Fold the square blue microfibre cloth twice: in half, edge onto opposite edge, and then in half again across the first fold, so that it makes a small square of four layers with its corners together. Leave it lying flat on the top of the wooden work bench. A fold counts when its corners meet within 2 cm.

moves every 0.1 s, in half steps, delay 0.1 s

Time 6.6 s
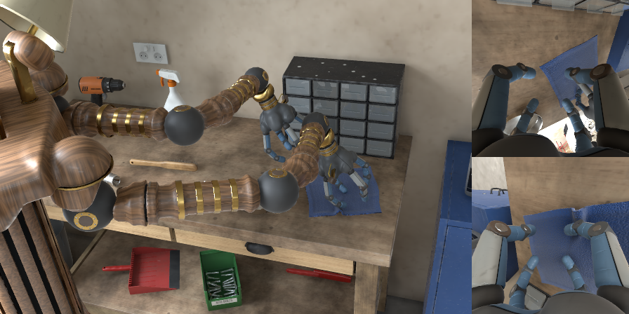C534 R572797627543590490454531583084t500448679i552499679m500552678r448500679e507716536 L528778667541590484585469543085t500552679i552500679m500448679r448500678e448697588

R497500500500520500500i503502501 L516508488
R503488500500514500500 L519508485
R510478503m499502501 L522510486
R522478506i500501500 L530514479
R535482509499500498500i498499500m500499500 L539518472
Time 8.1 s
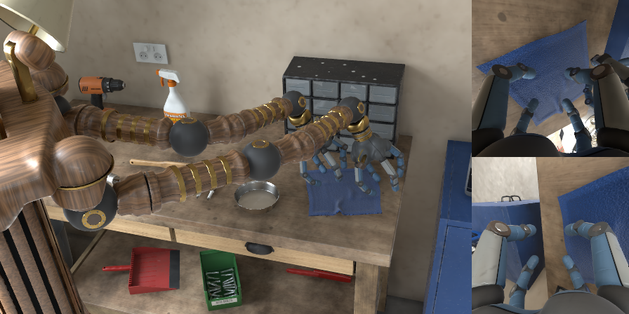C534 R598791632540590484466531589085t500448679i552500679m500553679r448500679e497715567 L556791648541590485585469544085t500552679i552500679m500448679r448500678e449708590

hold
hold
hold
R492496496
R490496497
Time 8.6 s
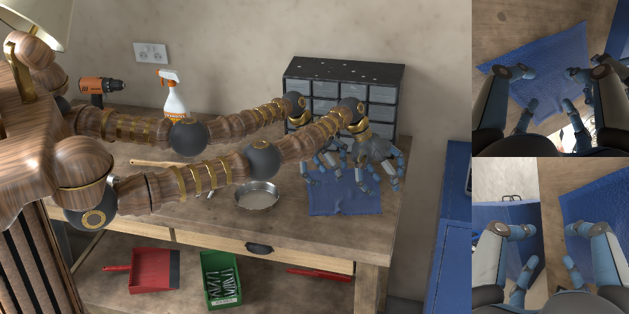C534 R598791632541590484466531589085t500448679i552500679m500553679r448500679e497715567 L556791648541590485584469544085t500552679i552500679m500448679r448500678e449708590

hold
R493496498
L497498502
hold
R492498503500498500500 L494498499500498500500
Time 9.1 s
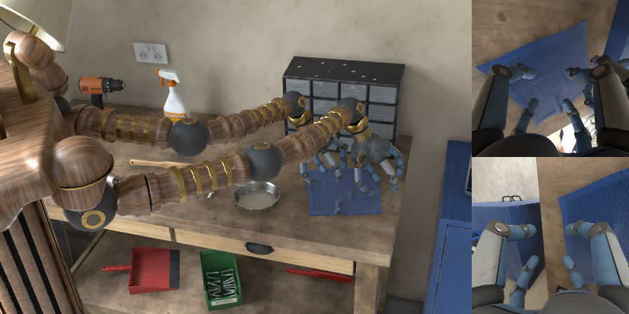C534 R598791631541590484466531589085t500448679i552500679m500553679r448500679e498715566 L556791648541590485584469544085t500552679i552500679m500448679r448500678e449708590

R491498507500492500500 L494498495500492500500
R487498513500486500500 L493498491499486498500
R486498518500480500500 L489498486499478498500e489498476
R486498524500474500500 L485498481500472500500e488498469
R484500525502474499500 L485502481500470500500
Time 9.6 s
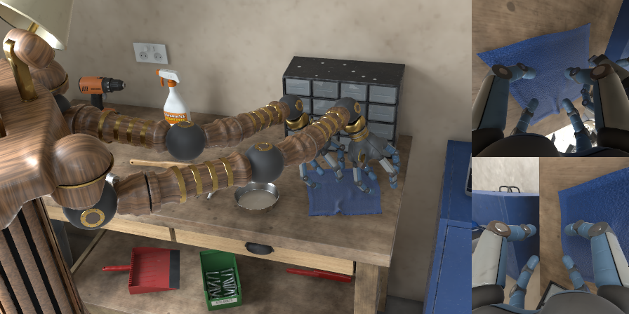C534 R596791636542590489455531584085t500448679i552500679m500553679r448500679e499715563 L555791646543590490577469555085t500552679i552500679m500448679r448500678e447708585

R484510522500476500500 L488510484500474500500
R491510517500482500500 L493510488500482500500
R491518512500490500500 L492518493501488502500
R494522505 L496522498
R496518501502498499500 L497518500
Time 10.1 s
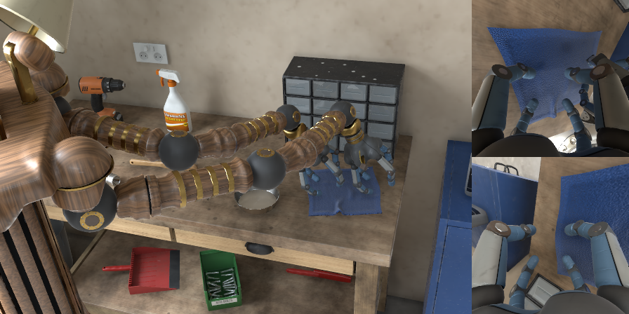C534 R594795641544590496442531575085t500448679i552500679m500553679r448500679e500717560 L553795642544590498566469569085t500552679i552500679m500448679r448500678e443709577

R496508498 L496510501
R498502497500500500500m500501500
Ri501500500 L498502501i501499501m501499501
hold
R496502498i499500500m501500500 Lt500497500i497499501m501502501r504500500
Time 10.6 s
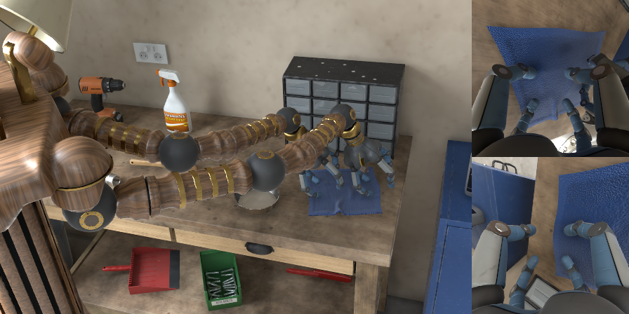C534 R594797641543590497441531575084t500448679i551500679m499551679r448500679e500719560 L552797642544590499566469568084t500552679i551501678m499449678r448500678e443711577

R494502499t500506498i492500498m501492498r508500498 L496504501t500494499i494499499m501506499r507500499
R493502498t500501500i500501500m501500500r501500500 L493506501t500499500i500499500m501500500r500500501
R492502499t500504501i496501501m501497501r504500501 L493504501t500496500i496499500m501504500r503500500
R492502499t500503501i498501501m500498501r503500501 L493502501t500496500r504500500
R490502500t500505500i497501501 L490504500t500495500r505500500
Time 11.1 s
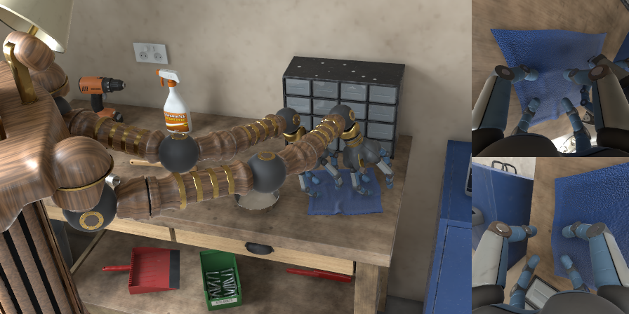C534 R593797640544590497441531575076t500451679i546499678m499547678r451500679e500719559 L552797642544590499566469568074t500548679i546501678m499454678r451500679e443711576

R490502500t500506500i496501501m501497501r505500500 L490504500t500495500i497499501m501503501r504500500
R491504502t500505500i496501501m502497501r505500500 L491504502t500495500i497499501m501503501r504500500
R491504502t500505500i496501501m502493501r509500500 L491504502t500495500i493499501m501506501r508500500
R491504502t500506500i495501500m502496501r505500500 L493506501t500495500i497499501m502503501r504500500
R490504500t500505500i495501500m502493500r505500500 L493506501t500495500i496499500m502506500r507500500
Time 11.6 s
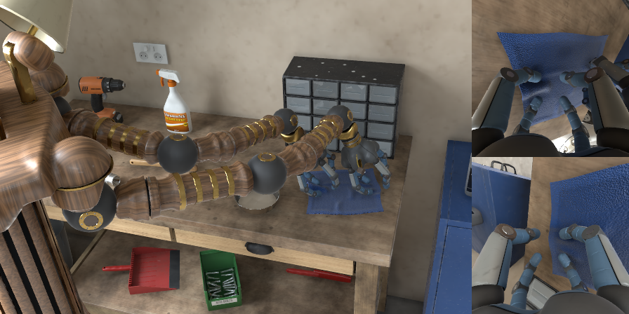C534 R592798641544590497441531575060t500459679i539499679m499539679r460500679e501719558 L550798643544590499566469569059t500539679i538501678m498461678r460500679e443711575

R490504500t500505500i495501500r505500500 L493504501t500495500i496499500
R493504501t500505500i496501501m501496501r509500500 L492506499t500495500i492498501m502507501r509500500
R493504501t500505500i496501501m501497501r505500500e495498509 L492504499t500495500i497498501m501503501r505500500
R491504502t500509500i496501501m501493501r506500500 L491504502t500492500i495498501m502505501r508500500
R491504502t500505500i496502501m502496501r506500500 L491506502t500495500i496498501m502503501r505500500
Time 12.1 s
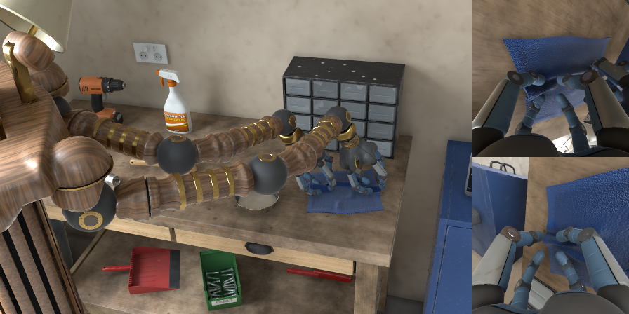C534 R591799641544590497441531575044t500468679i531498679m498531678r468500679e501719557 L549799642544590499566469569042t500532679i530502678m498470678r468500679e442712575

R490504500t500505500i495502500m502493500r510500500 Lt500495500m502507501r508500500
R492504499t500506499i496502500r506500499 L493504501t500495500i497498501m502503501r505500500
R493504501t500507500i496502501m502496501r506500500 L493504501t500491500i496498501m502503501r505500500
R493504501i497502501m501497501r506500500 L493504501t500495500i496498501m501504501r505500500
R493504501t500504500i497502501m501497501 L493506501t500495500i496498501r505500500
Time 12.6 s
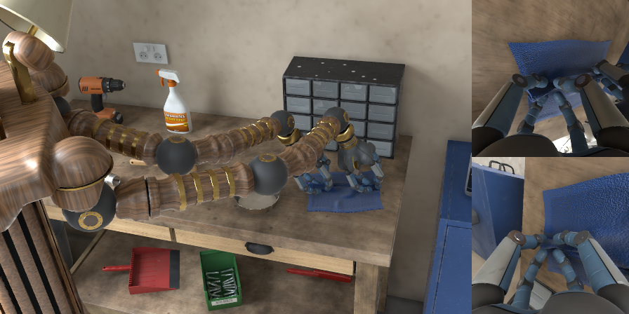C534 R589799641544590497441531575024t500478679i522498678m499522678r477500679e501719556 L547799642544590499566469568023t500521679i522502678m499478678r476500679e442712574

R492504499t500505500i496502501m501496501r506500500 L491506502t500495500i496498501m502504501r506500500
R493504501t500506500i496502501m502496501r507500499 Li496498501m502504501r506500500
Rt500506500i496502501m502496501r507499499 L496504501t500495500i496498501m502504501r506500500
R496498501t500507499i495502500m502495500r508498498 L496498501t500495500i496498501m502504501r506500500
R497484500t500503498i494502500m502495500r507498499 L497486500t500494500i495498500m502505500r507500499
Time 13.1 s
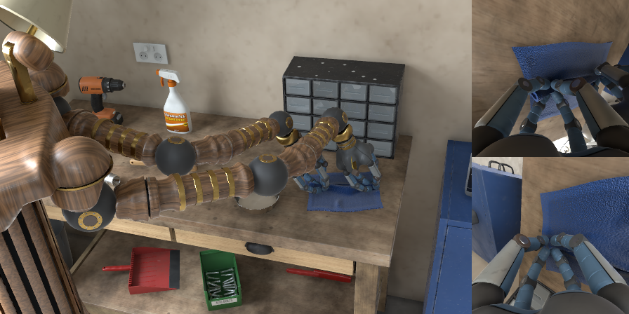C534 R588800641544590497441531575013t500483680i516498679m498516679r484501680e502719556 L546800643544590499566469568010t500515679i514502679m498485679r483500680e441712573

R497472500i494502499m502494499r507499499 L497474500t500494499i494498499m503506499r508500498e506484508
R497462500i492502499m502492499r508499499 L497462500t500492499i492498499m502508499r509501498
R496464501i496502498m502491498r509499499 L496464501t500491498i490498499m502504498r504501497
Rm502496498r510499500 L496480501t500490498i496498497r504502497
R496494501i493503496m502493496r511499498 Lt500486492i481498489m503520489r521502489
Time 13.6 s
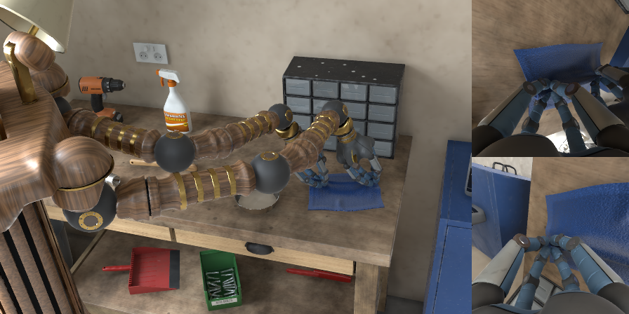C534 R588793641544590497441531575011t500483679i516497682m498514682r489501683e503716554 L546792642544590499566469568006t500510682i512502682m497485682r483497681e441707572

Rt500511494i478503488m502479488r520499486 Lt500478486i468498478m503534480r534503480
Rt500519488i465503478m502467478r532500474 Lt500471479i458498468m503544469r545504469
Rt500524484i457503469m501459470r539500465
Rm502461470r539501467
R500496500r538502469
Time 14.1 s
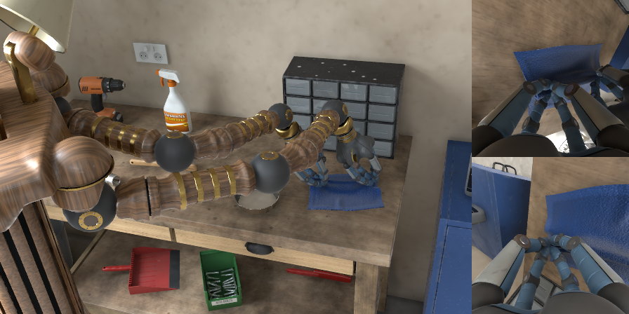C534 R588793641544590497441531575003t500487677i514497681m498510680r492498681e503716554 L546793643544590498566469568002t500510681i511503681m497488681r486498681e441708572

hold
hold
hold
R499490498506504498500 L499490506503504498500
R500482497509508495500 L503480510509510495500
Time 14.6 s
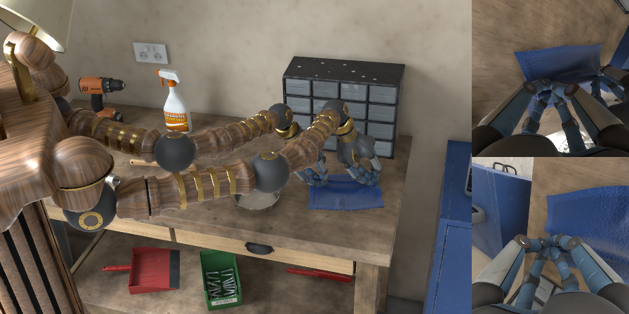C534 R589793641544590497442531575003t500487677i514497681m498510680r491498681e502716555 L547793643544590498566469568002t500510681i511503681m497488681r486498681e441708572

R505474496513512495500 L505474513515514496500
R504468499516514495500 L508470519516516495500
R506466501519514495500 L508468524518516494500
R506468501521514494500 L505468526521516494500
R505470503521514494500e505496481 L507468525521514494500
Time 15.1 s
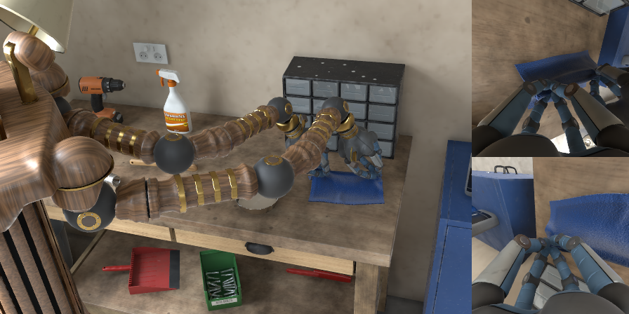C534 R591785641548588505453521586003t500487677i514497681m498510680r492498681e505714547 L549785648548587505573456552002t500510681i511503681m497488681r486498681e441708572

R504470505521512494500e505494481 L507470528519514495500
R502470509519512495500 L505472532520514497500
R503474510520512497500 L504472535522512496500
R501472514522510496500 L503470533522512496500
R503472513522508496500 L502472532522510496500
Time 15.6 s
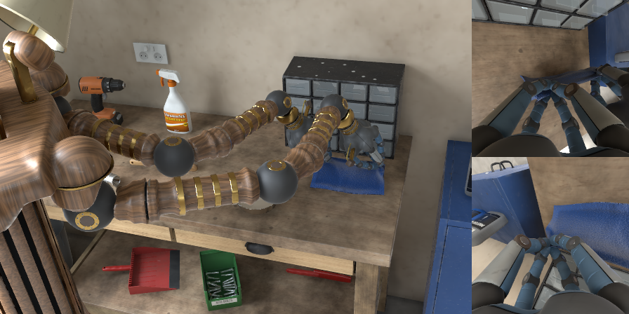C534 R593777643553584516464505593003t500487677i514496681m498510680r492498681e506712540 L552777656553583516577445533002t500510681i511503681m497488681r486498681e440711571

R503474513521506494500 L502474529521506494500e500514503
R503476513519504492500 L503476523518504494500e498516501
R503478513517502492500 L502478519518500494500e499516498
R503484510515500493500 L500486513518500494500e495524494
R500492500513500495500 L496490501513500495500
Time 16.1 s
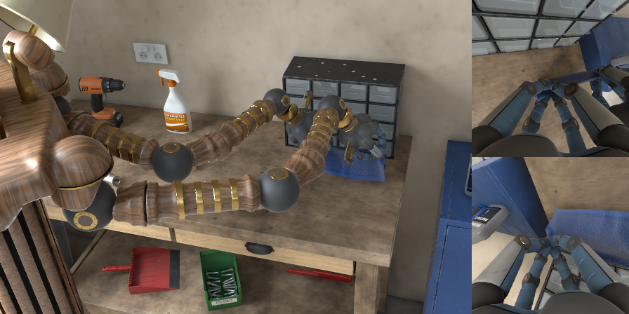C534 R594771648558577528468490594003t500487677i514496681m498510680r492498681e507714534 L554771663558577528576437518002t500510681i511503681m497489681r486498681e439714570

R493502485509500495500 L489500486509500495500
R485516468 L483516468
R480526455 L478526456
R480534452e499524453 L478534456
R483542455e497524457 L480540458
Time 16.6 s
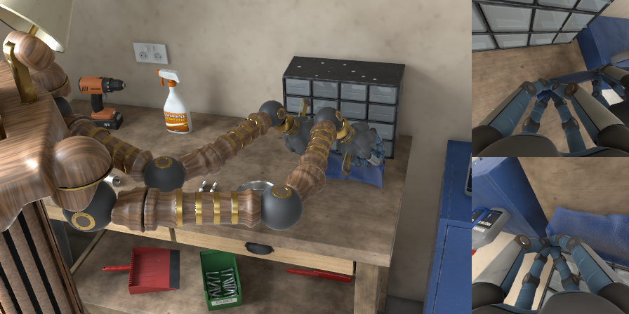C534 R591774640560574532468485594003t500488677i514496681m498510680r492498681e508719523 L551775656560574532574434514002t500510681i511503681m497489681r486498681e434720562

R484544460e495528461 L481542459
R484542460500500500500e494530464 L482542464
R483544462e493530465 L482540464
R483542462 L482538464
R485538464 L481538466
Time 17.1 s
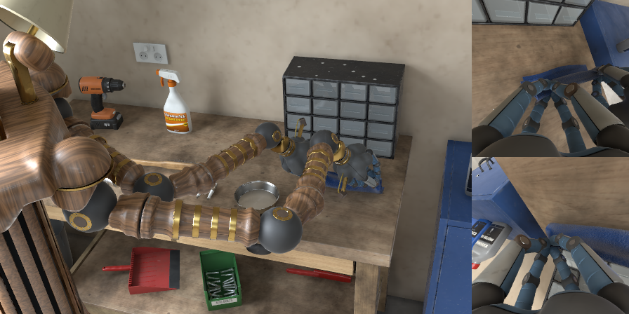C534 R587786630560573533468485593003t500488677i514496681m498510680r492498681e507725511 L547787645560574532574434514002t500510681i511503681m497489681r486498681e426727555

R485538464 L484534467
R486534465 L484530470
R487528467 L484528470
R488524471 L485522474
R490518477t500521486m502463471r536502471 L487516480t500471480i460497470m503540470r541502470
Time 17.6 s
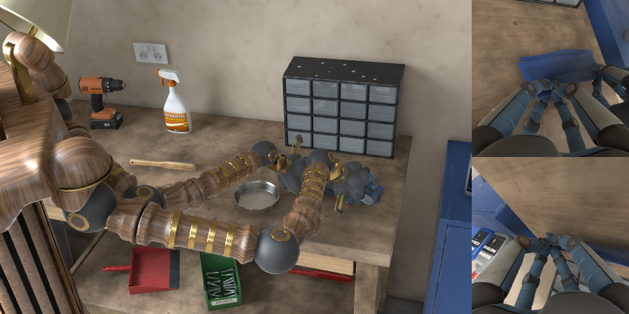C534 R583796620559573533468485593003t500488677i514496681m498510680r492498681e504732501 L543796635559574532574434514002t500510681i511503681m497489681r486498681e420733550

R493508488t500512491i472504480m502475481r522502483 L491506489t500482486i473497480m503527480r529502479
R496500495t500495498i496504493m502500494r497502495 L495498497t500504496i502497496m503502493r504502492
R499494498t500486501i514504498m502519500r480502499 L496494501t500513497i519497500m503480501r482502500
Rt500482503i517504499m502522500r477502500 L496492501t500518500i524496501m504479499r482501498
R497494500t500484504i519503501m503522502r477501501 L496492498t500520500i521496499m503479500r481501500
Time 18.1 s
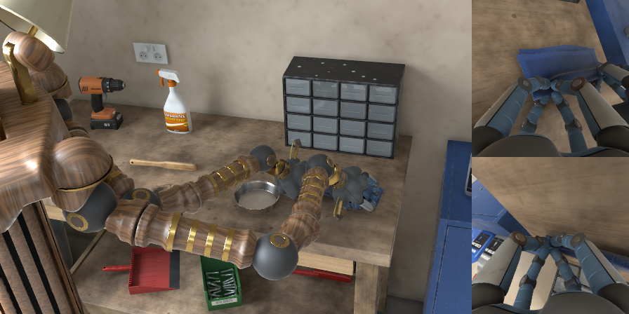C534 R583797618560574532468485593019t500479676i519499677m499518677r483500678e503734498 L542797633559574532574434514018t500518678i519501679m499481679r480500679e417734548

R494494499t500493502i510501501m501511501r490500501 L498494497t500510501i508499499m501491500r492500500
R496494501i503500500m500502500r498500500 Lt500503500i500500499m500498501r498500501
Rt500501500i500499501m500498500 Lr502500500
R498498501 L498498501t500499500r502500500
hold
Ri499500500
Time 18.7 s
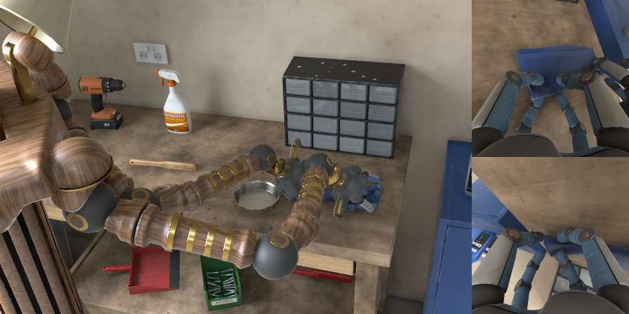C534 R583796617559574532468485593042t500469679i532500679m500531679r469500679e503733498 L542796633559574532574434514043t500532679i531500679m500469679r469500679e417733547

Ri499500500
R495490497496500501500t500494499i505500500m500505500r495500500 L495492497497500500500t500505500i505500500m500495500r495500500
R491480489491500502500t500491499i509500500m500509500r491500500e508470504 L493482488491500502500t500508500i509500500m500492500r491500500
R489468483487498505500t500492500 L491470482487500505500e517452502
R488460479481500508500 L488462481482500506500
R492458486482498509500t500497500i504500500m500504500r496500500 L487454493481500508500t500502500m500497500r497500500
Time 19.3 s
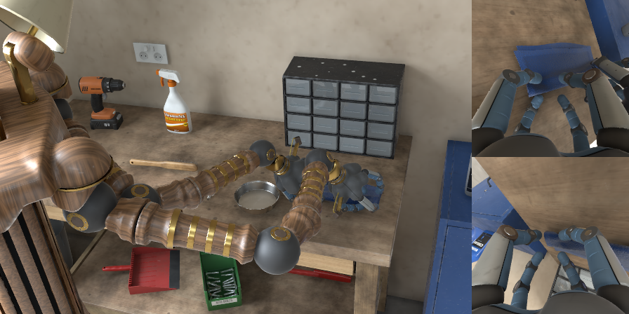C534 R582793615558577528468490594056t500462678i538500679m500538678r462500679e504727498 L541793630558577527575437518056t500538679i538500679m500463679r462500679e418728547

R494464499483492511500t500492500i508500500m500508500r492500500 L485442514481500508500t500507500i507500500m500492500r493500500
R497468510484486512500t500487500i512500500m500512500r488500500 L482436539483500508500t500512500i512500500m500487500r488500500
R495474516488478514500 L475438565487500505500t500511500r489500500
R496478518493472513500t500494500r493500500 L467444581488500504500e547446547
R493482521496470511500i503500500m500503500e505488519 L464448584491500505500
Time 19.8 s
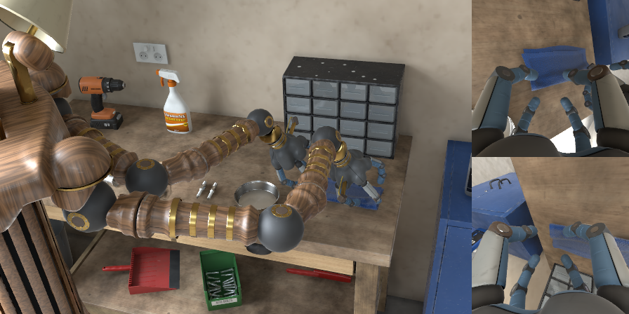C534 R580784614547586521458500591080t500449679i549500679m500549679r451500679e507716503 L537778636553583515579445528079t500550679i549500679m500451679r451500679e426711552

R492484522495472509500 L462452585492500503500
R492486522495472509500 L459454588494500502500
R488498524491472512500 L456460587492500503500
R490498526489474511500 L456456583492498503500
R487500528487476513500 L449458581491498505500
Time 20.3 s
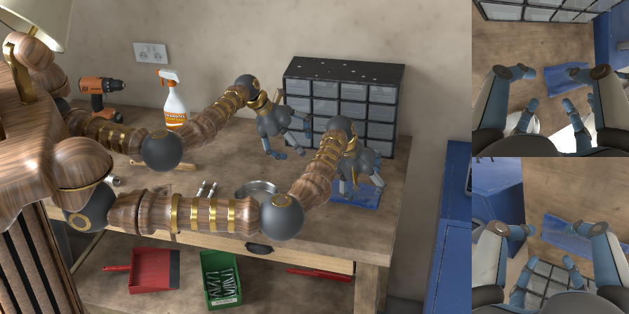C534 R578781620530591527434500575085t500448679i552500679m500552679r448500679e508713509 L527765660551586508580450531084t500552679i552500679m500448679r448500679e436699565

R485502529486476511500 L443458577491500505500
R483502531487476510500 L439460575492500503500e529464563
R480504533486478511500 L433464570492500503500e525464562
R481508535485480510500 L428466567492500503500e522466561
R480510536483480508500 L425468566492500503500
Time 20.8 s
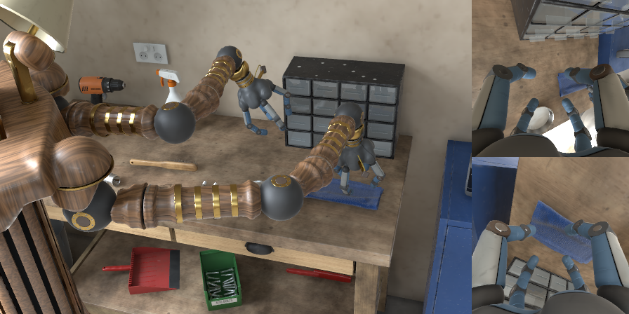C534 R574783628514597520419500558085t500448679i552500679m500552679r448500679e508711526 L511755681548588502582455535084t500552679i552500679m500448679r448500679e444688581

R480512536483480508500 L424470565492500503500
R478516537483482508500 L421474562492500503500
R479518534485484507500 L425480556494500502500e515478565
R481518530487486505500 L431482549496500501500e511480557
R483514524490488503500 L444486536497500502500e510490548
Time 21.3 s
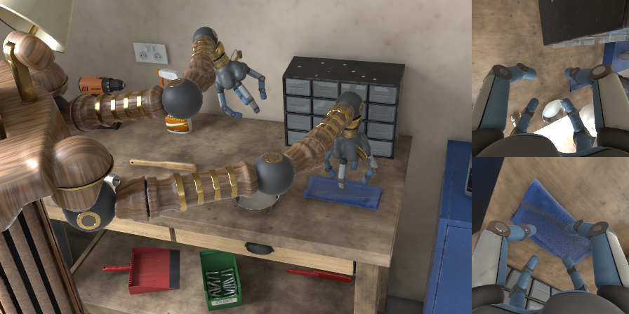C534 R569788638503600507409500542085t500448679i552500679m500552679r448500679e504712549 L490747698546589496583459538084t500552679i552500679m500448679r448500679e448680597

R486510518491492502500 L460490526e508496537
R492506509496496501500 L475494514498500501500
L488498504
R496498498500500500500
hold
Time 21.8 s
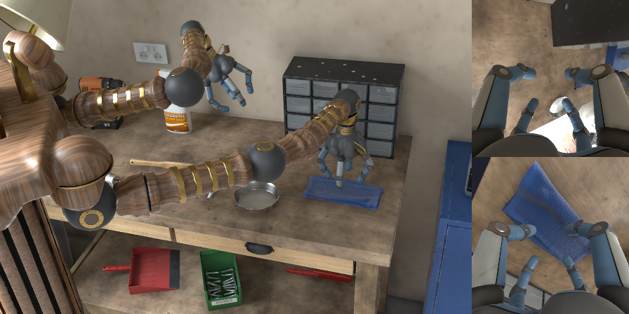C534 R567791642500600500407500536085t500448679i552500679m500552679r448500679e501712560 L481745704546589494583460539084t500552679i552500679m500448679r448500679e450677604

R496498498
R496498498
Ri501500500
Rt500492503i513500503m500508503r488500503
Rt500478505i540500504m500527505r461500504
Rt500455502i575500490m500545502r425500490
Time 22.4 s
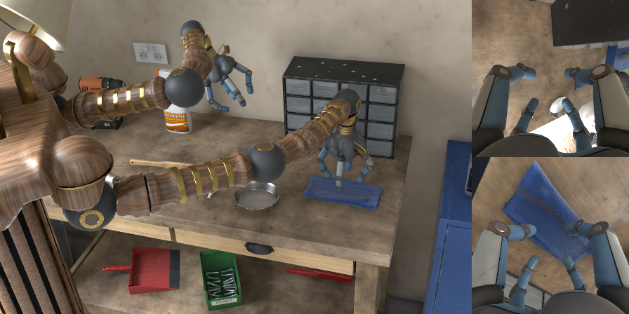C534 R567791642500600500407500535087t500446679i555500680m500553679r446500679e501712561 L481746704545589494583460539084t500552679i552500679m500448679r448500679e450677604

Rt500454498i570500483m500547498r429500483
Rt500466495i554500476m500534495r445500476
Rr476500486
Rt500494498i514500489r486500489
hold
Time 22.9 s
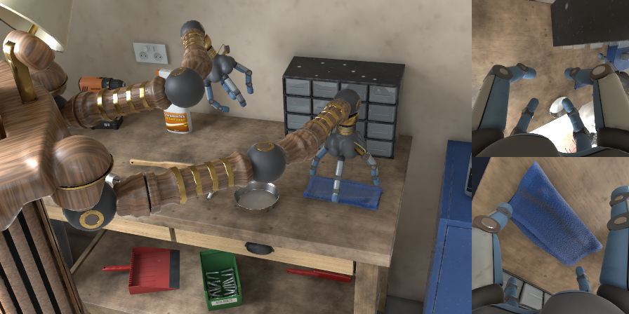C534 R567791642500600500407500536195t500392679i640500662m500608680r360500663e501712561 L481746704545589494583460539084t500552679i552500679m500448679r448500679e450677604

hold
Rt500507500m500497500
R497498500t500514500m500492500r499500500
Rt500513500m500488500
R496500501t500509500m500489500
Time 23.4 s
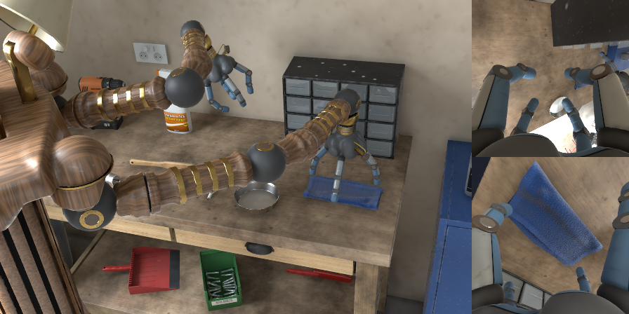C534 R567791642500600500407500536189t500397679i646500657m500606679r354500657e500712561 L481745704545589494583460539084t500552679i552500679m500448679r448500679e450677604

Rt500505500m500489500
Rt500504500m500489500
Rt500504500m500489500
R497498500t500506500m500489500
R497500500t500507500m500489500
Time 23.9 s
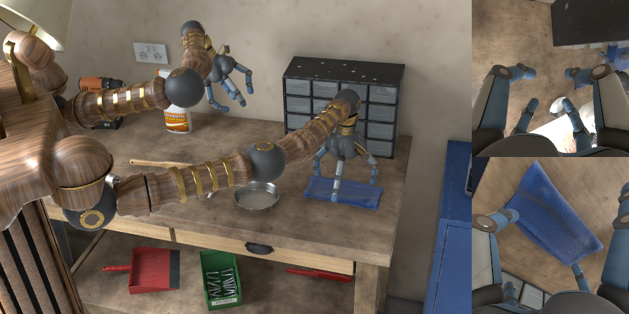C534 R567791643500600500407500536159t500409679i646500657m500588679r354500657e500713561 L481746704545589494583460539084t500552679i552500679m500448679r448500679e450677604

Rt500508500m500489500
R496498501499502498500t500508500m500489500
Rt500508500m500488500
R496498498500500500500t500508500m500488500
R498500497t500508500m500488500
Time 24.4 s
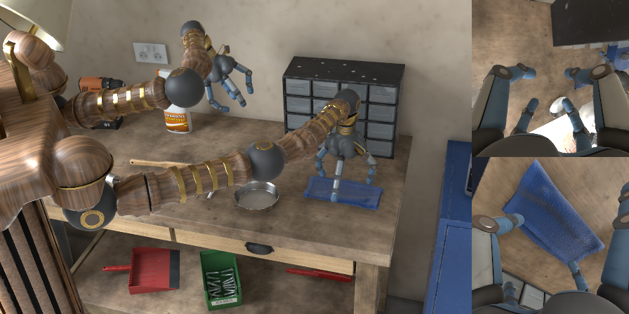C534 R567791643500600500407500536132t500420679i646500657m500572679r354500657e500713562 L481746704545589494583460539084t500552679i552500679m500448679r448500679e450677604

Rt500508500m500488500
R496498501t500509500m500488500
R496498501t500511500m500488500
Rt500512500m500487500
R496500498t500512500m500487500
